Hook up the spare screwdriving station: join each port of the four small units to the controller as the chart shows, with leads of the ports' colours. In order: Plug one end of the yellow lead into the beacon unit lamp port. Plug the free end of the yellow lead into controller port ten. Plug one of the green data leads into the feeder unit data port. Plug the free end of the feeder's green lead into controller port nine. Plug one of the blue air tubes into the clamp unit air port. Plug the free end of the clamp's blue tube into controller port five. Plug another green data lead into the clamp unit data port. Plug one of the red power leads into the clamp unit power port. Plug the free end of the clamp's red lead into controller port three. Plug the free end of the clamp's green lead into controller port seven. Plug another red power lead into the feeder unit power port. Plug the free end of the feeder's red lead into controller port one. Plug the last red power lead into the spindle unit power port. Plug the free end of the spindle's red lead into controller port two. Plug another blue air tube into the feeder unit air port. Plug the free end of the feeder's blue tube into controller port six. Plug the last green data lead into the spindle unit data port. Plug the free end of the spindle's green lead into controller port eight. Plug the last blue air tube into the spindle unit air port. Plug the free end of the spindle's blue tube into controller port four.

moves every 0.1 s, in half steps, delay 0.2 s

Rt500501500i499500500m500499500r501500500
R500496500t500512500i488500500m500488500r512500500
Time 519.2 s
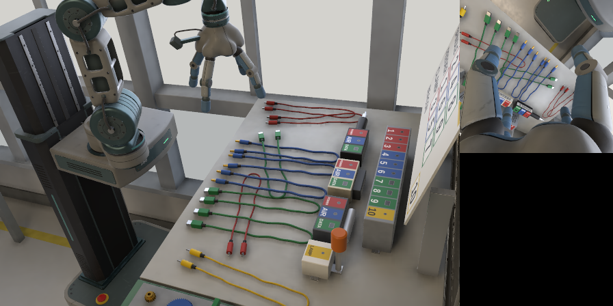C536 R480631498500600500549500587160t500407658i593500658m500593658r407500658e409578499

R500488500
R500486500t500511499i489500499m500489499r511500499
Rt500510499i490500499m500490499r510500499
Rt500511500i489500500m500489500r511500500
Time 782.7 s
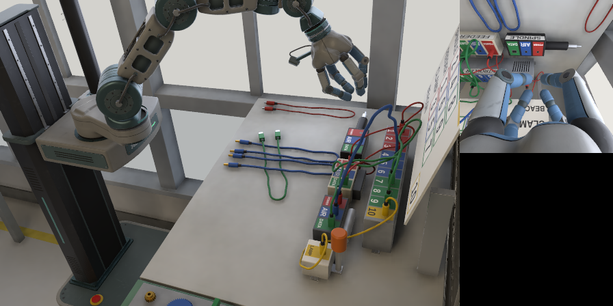C536 R557647509546587481583465544029t500476658i524500657m500524658r476500657e456584518

R439530586512496517500
R441534587512496517500
R443534588514496518500
R443532588515496516500
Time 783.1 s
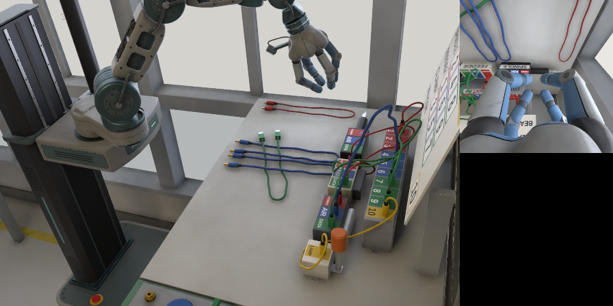C536 R542651527536592489586471543029t500476658i524500657m500524658r476500657e449581521

R442532585515496516500
R442534585514496518500
R445538584512496517500
R449544580509496518500
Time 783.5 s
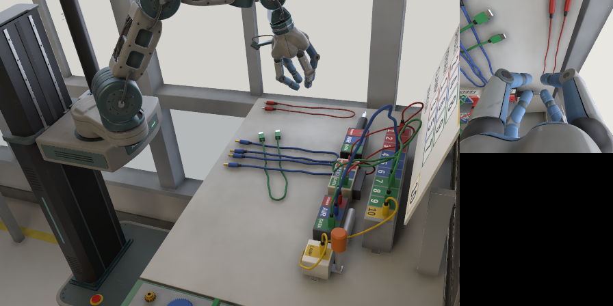C536 R530658546526596499587477542029t500476658i524500657m500524658r476500657e446580524

R452552570504498520500
R460562556499500522500
R470566545495498520500
R478558532494498517500
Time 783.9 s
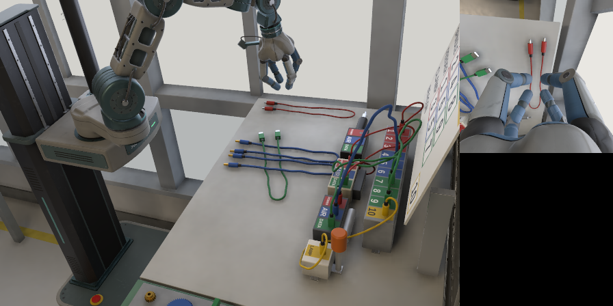C536 R518667562514599505589486543029t500476658i524500657m500524658r476500657e447581529

R483544521494500513500
R491522509
R498506504499500502500
hold
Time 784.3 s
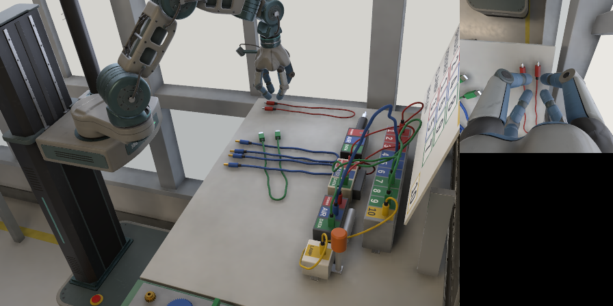C536 R512679570501600500590499544029t500476658i524500657m500524658r476500657e454586537

hold
R500506500t500505500i496500500m500495500r504500500
R498512499500502500500
R497514501500504500500t500505500i495500500m500495500r504500500
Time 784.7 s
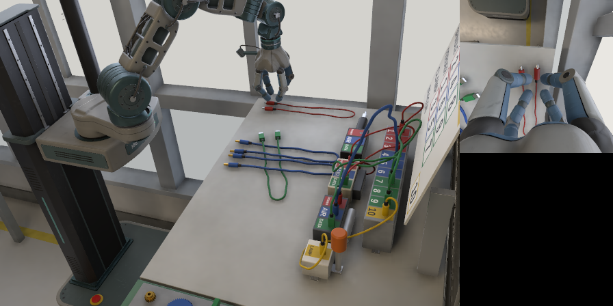C536 R512680570500600500590500544029t500476658i524500657m500524658r476500657e455587537

R497514501500504500500t500501500i499500500m500498500r501500500
R497514501t500502499i498500499m500497499r502500499e501512498
R500514500500502500500t500501500i498500500m500499500r502500500
R500510500t500502499i498500499m500497499r502500499
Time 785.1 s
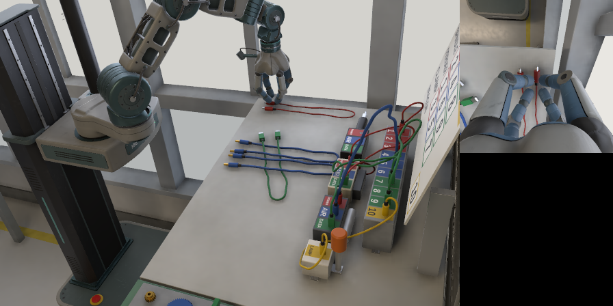C536 R512683571500600500591500542019t500481658i520500657m500519658r480500657e455587538

R500508500m500498499r501500500
R500508500
R497508501
R481506507500502500500
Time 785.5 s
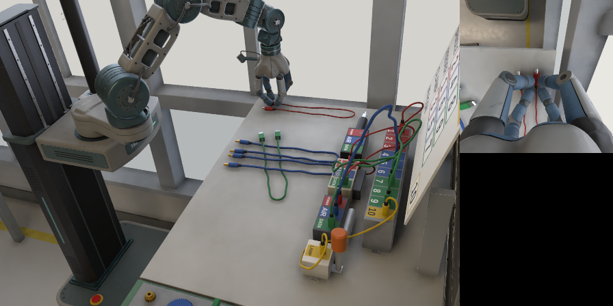C536 R512685571500600500591500541015t500483657i518500656m500517657r482500657e455589538

R462504515
R449502520500502500500
R445502523500504500500
R451502519
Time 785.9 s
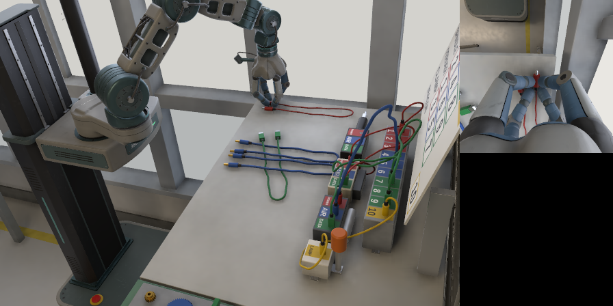C536 R508686572500600500592500540014t500483656i517500656m500516656r482500657e454588538

R460502514500502500500
R476502509498500495500
R488504506495500487500
R491504505491500481500
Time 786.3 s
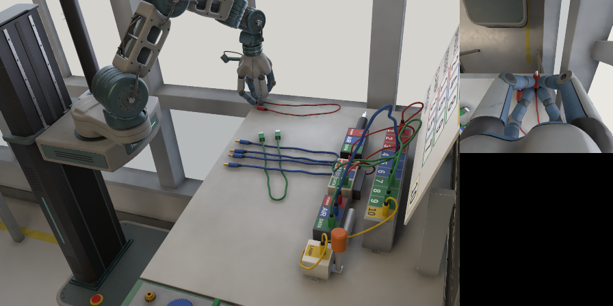C536 R498686576501600500592499538014t500483656i518500656m500516656r482500657e448585539

R491504505488500474500
R492506503488500470500
R494506504487500467500
R495506502487500467500
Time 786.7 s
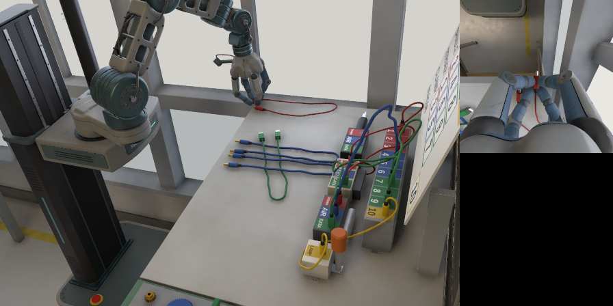C536 R496687577514599494592489539014t500483657i518500656m500516656r481500657e442583541

R495506502487500467500
R495506502486500469500
R497504501487500472500
R497504501491500478500
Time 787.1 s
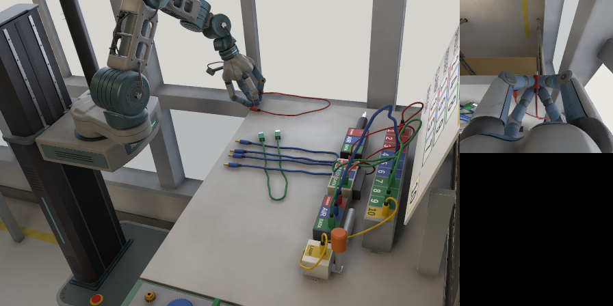C536 R495688577537592485587472540015t500482657i519500657m500516656r482500657e435582547

R497502501494500484500
R498502499495500491500
hold
hold
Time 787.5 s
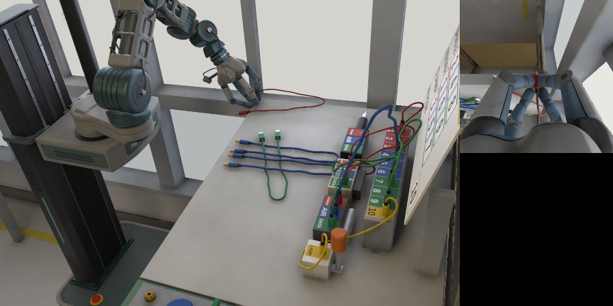C536 R495688578551583479581461543015t500482657i519500657m500516656r482500657e432584554

hold
R502498501t500502500i495500499m500498500r502500499
R502496501502500501500t500506498i489500496m500492496r508500496
R500494500t500511495i483500491m500486492r515500492
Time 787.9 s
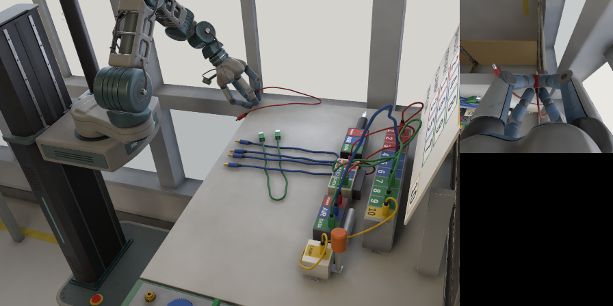C536 R495688578552582478581460543015t500482657i519500657m500516656r482500657e431584555

R501492498501500503500t500512494i483500491m500486492r514500492
R500486500502500505500t500512494i483500490m500487493r511500494
R500478500502500505500t500512493i482500490m500487493
R504468497502500505500t500513493i481500489m500486492r511500494
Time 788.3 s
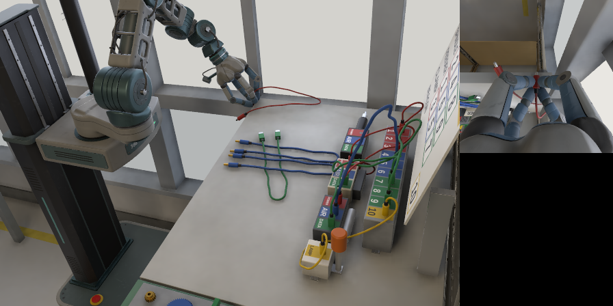C536 R495687578552583479581460543010t500483657i517500656m500512654r488500654e431584553

R509460495502500505500t500514492i480500488m500485491r512500493
R525460490500500500500i478500488m500484491r513500493
R539462483498500495500t500515492i477500487m500483490r514500492
R540468486497500492500t500516491i476500485m501482489r515500491
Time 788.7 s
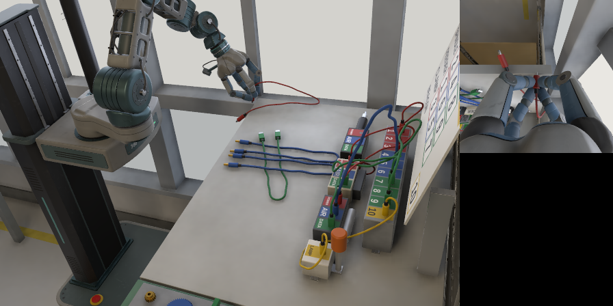C536 R496681577548585481583463542009t500484656i517500656m500512654r488500654e431580549

R530476488497502492500
R516486494t500517490i474500483m501480488r517500490
hold
R501500498498500499500t500518489i473500482m501479487r518499489
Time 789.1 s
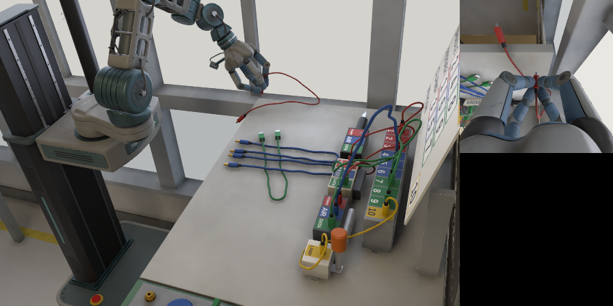C536 R503674574552583479581460543009t500484656i516500656m500512654r488500654e432579547

Rt500518490i473500483m500478485r520500487
R502498501
R509482495
R520464490
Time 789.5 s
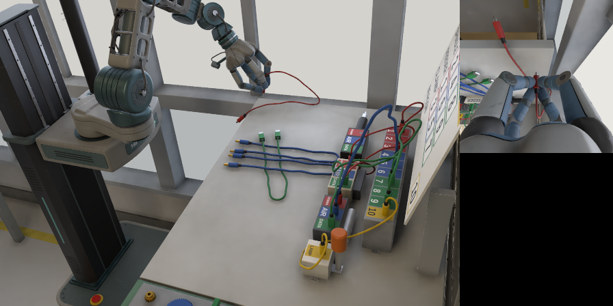C536 R504673574552582478581460543008t500484656i516500656m500511654r489500653e433579547

R537450473501500498500
R550450455499500497500
R559464435498500495500t500519489i472500482m500476484r521500486
R563480423496500494500t500521487i468500478m500473480r525500482
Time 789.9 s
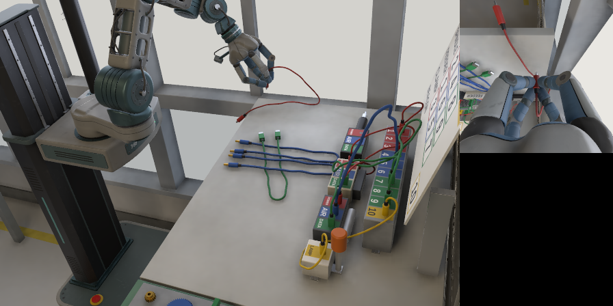C536 R508667571553582478581460543008t500484656i516500656m500511654r489500653e433577544

R562490416496500494500i469500479m500474481r524500483e513506462
R562494416497500492500t500518490i473500483m500477485r520500487e512510461
R562496416498500490500t500520488i470500479m500475482r523500484
R561498418497500492500t500523486i467500476m500471479r526500481
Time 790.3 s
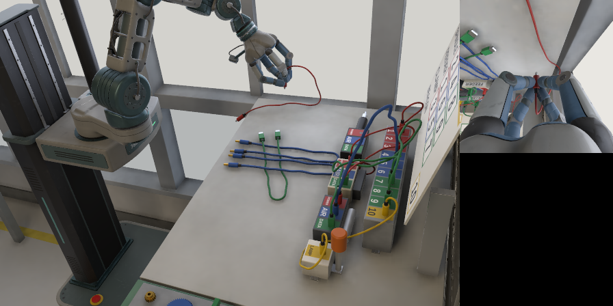C536 R521661556555580476579458544008t500484656i516500656m500511654r489500653e435577536

R563498419497500492500t500525484i463500473m500468476r529500478
R563498419
R560500424498500495500
R558502432
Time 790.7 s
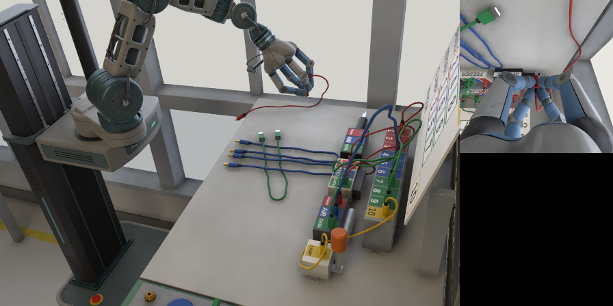C536 R535661538560576475577454545007t500484656i516500656m500511654r490500653e440579529

R558506439500498496500
R557508441
R558510443
R555512449
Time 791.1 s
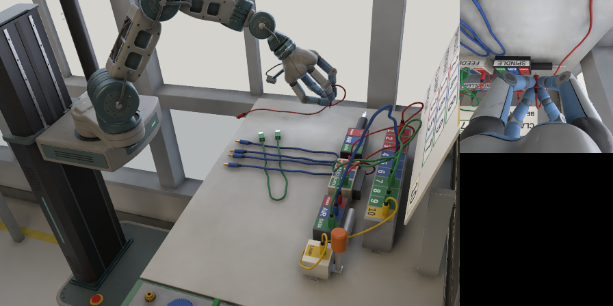C536 R548661522562574474576453545007t500484656i516500656m500510654r490500653e446582524

R544516459
R529520467
R519524474
R514524480t500523486i466500476m500471479r526500481
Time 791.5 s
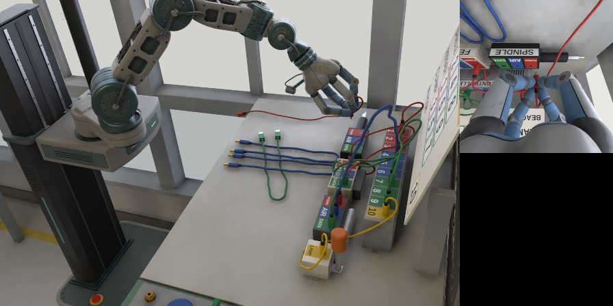C536 R559664511562574474575453545007t500484656i516500656m500510654r490500653e454587520

R506516487t500518490i473500483m500478485r519500487
Rm500479486
hold
Rt500518490i473500483
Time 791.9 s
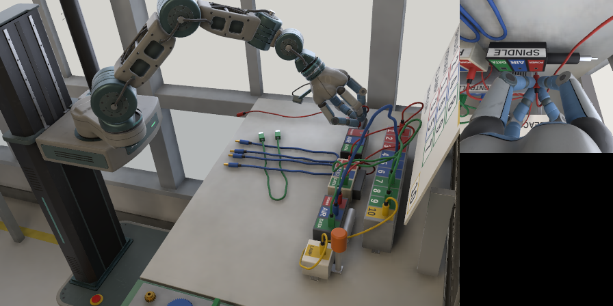C536 R562669507562574475575452545007t500484656i516500656m500511654r490500653e458590518

hold
hold
hold
hold
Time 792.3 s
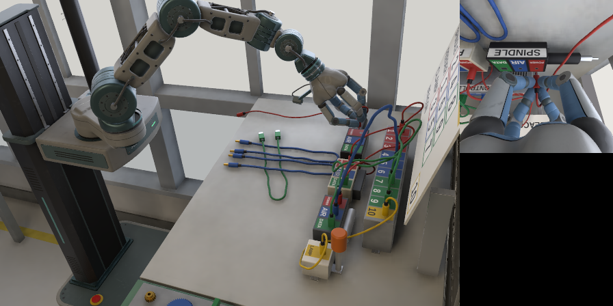C536 R562668507562574475575452546008t500484656i517500656m500511654r490500653e457590518

hold
hold
hold
hold
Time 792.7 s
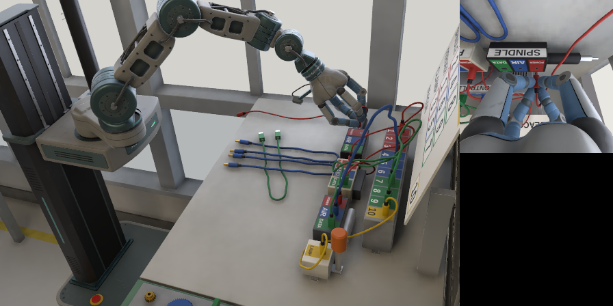C536 R562668507562574475575452545008t500484656i517500656m500511654r490500653e457590518

R504504500503500504500
R507508499504500506500
R508508497506500507500
R508508497504500506500
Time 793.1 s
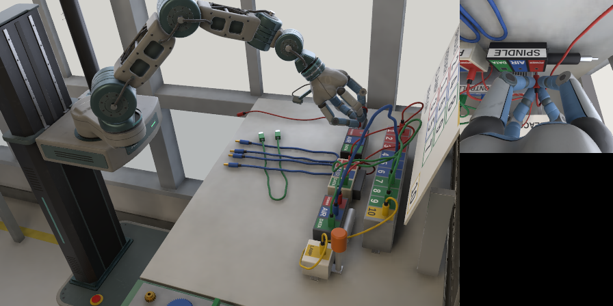C536 R562669507562575475576453545008t500484656i517500656m500511654r490500653e458590518

R504510497503500504500
R502510501
R501506498
R504502497
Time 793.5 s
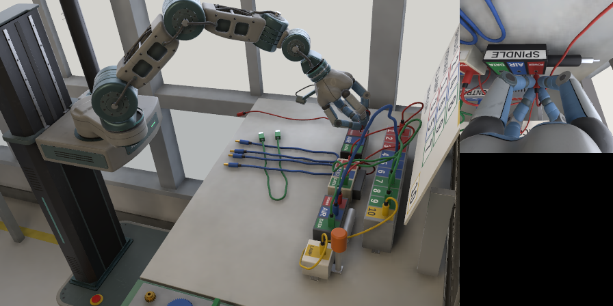C536 R564671506559578477578455544008t500484656i517500656m500511654r490500653e460592517

R505502498
R505504498t500519489i472500481m500477484r521500486
R503508499t500521487i468500478m500473481r524500483
R502512501t500524485i465500474m500470477r527500479
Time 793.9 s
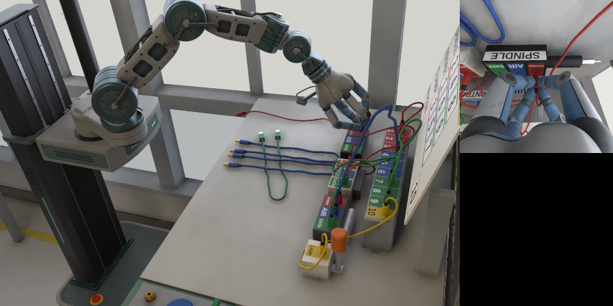C536 R564672506558578477578454544008t500484656i516500656m500511654r490500653e461592517

R502512501t500525484i464500472m500469475r529500477
hold
R503510499i464500473r528500478
hold
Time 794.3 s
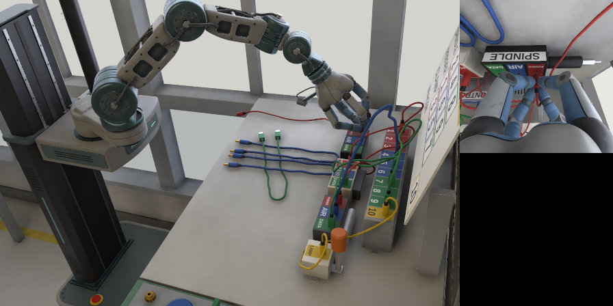C536 R564672506559578477578454544007t500484656i516500656m500510654r490500653e461592517

hold
R503516499
R504520500498500499500
R505524498499500497500
R505526498499500497500
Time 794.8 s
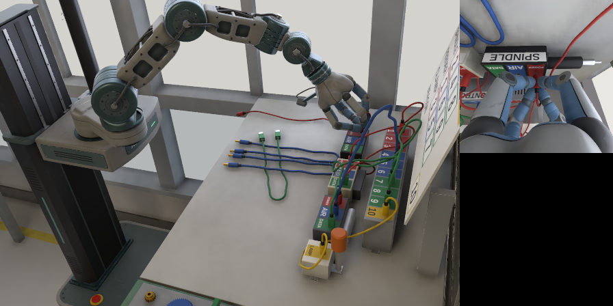C536 R564673506559578477577454544007t500484656i516500656m500510654r490500653e461593517

R505526498
R505516498
R502508501
R499498502
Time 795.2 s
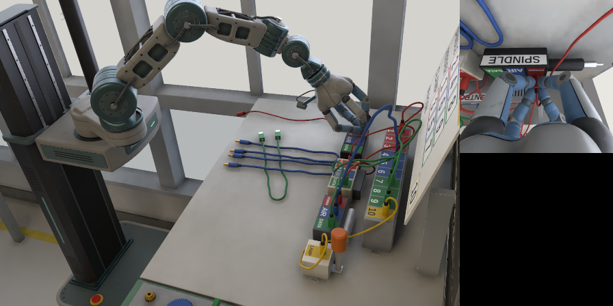C536 R564674506560576477577453544007t500484656i516500656m500510654r490500653e462593517

R499496502
hold
Rt500520488i470500479m500475482r522500484
Ri470500480m500475483r522500485
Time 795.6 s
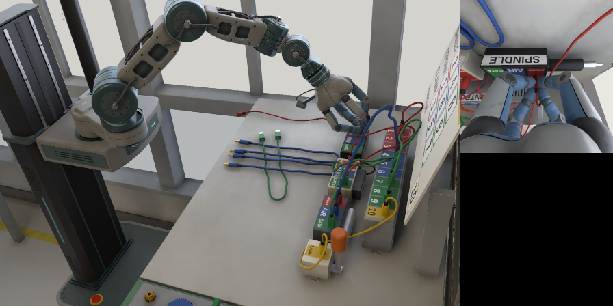C536 R564674506559577477577454544007t500484656i516500656m500510654r490500653e461593517

Rt500523486i465500475m500470478r527500480
R500502500t500525484i464500473m500469476r528500478
R500504500
Rt500517490i473500482m500479485r519500487
R500500500t500503498i492500495m500498497r501500499
Rt500492501i507500501m500512503r487500504
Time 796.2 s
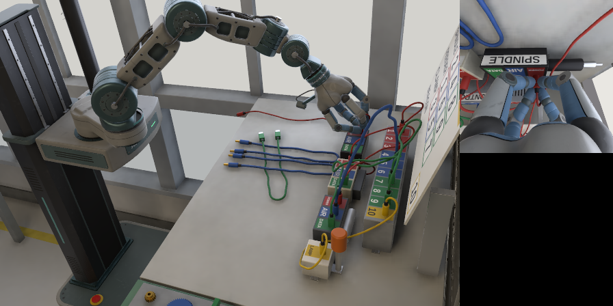C536 R564674506560577477577453544007t500484656i516500656m500510654r490500653e461593518

Rt500491502i509500502m500515504r485500505
Rt500491502i509500502m500516504r484500505
R499498502t500496501i505500501m500509502r493500502
R494490504t500499500m500506501r498500500
